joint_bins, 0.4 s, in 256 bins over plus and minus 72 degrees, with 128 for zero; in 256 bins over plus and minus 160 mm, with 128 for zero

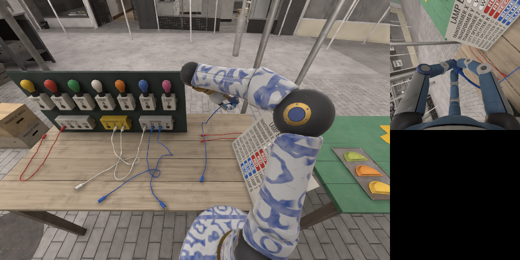R joints 26 31 68 91 -76 99 -48, 560 -16 395, 30 -71 -64, 6 68 -73, 12, tips 0 -12 145, 13 5 146, -15 7 146. Torso joints 568. Base. Head 0 46. Camera 20 151 774, 70 0 -72, 0 -100 0

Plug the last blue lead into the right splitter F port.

145 124 151 124 125 121 106 0 128 128 128 128 128 128 128 128 128 128 128 128 128 128 128
